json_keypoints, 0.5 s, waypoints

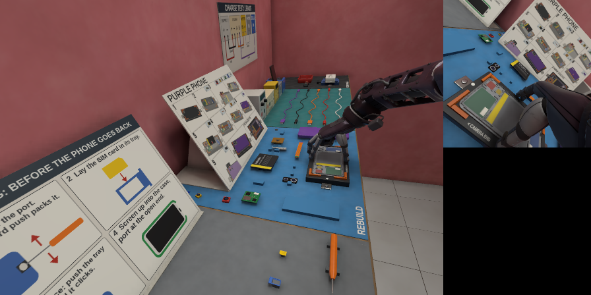R -111 -691 833, 1 -1 -100, 77 -64 1, 80, tips 13 -6 104, 20 86 105, 5 87 105, -8 34 54, -18 33 48. Base. Camera 309 -186 1201, -19 -87 -45, -95 27 -12
{"arm": {"points": [-111.8, -690.0, 952.5, -149.4, -658.8, 832.0, -72.4, -722.9, 833.0], "thumb": [12.8, -6.1, 104.4], "index": [19.5, 86.2, 105.3], "middle": [5.2, 87.0, 105.4], "ring": [-8.3, 33.8, 53.6], "little": [-18.0, 33.3, 48.2]}, "base": [0.0, 0.0, 0.000]}

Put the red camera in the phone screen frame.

{"arm": {"points": [-111.2, -689.7, 963.8, -148.8, -658.4, 843.3, -71.7, -722.6, 844.4], "thumb": [12.8, -8.8, 103.5], "index": [20.6, 87.0, 104.8], "middle": [5.2, 88.7, 105.4], "ring": [-8.1, 33.8, 55.0], "little": [-18.0, 33.5, 49.5]}, "base": [-0.2, -0.2, 0.000]}
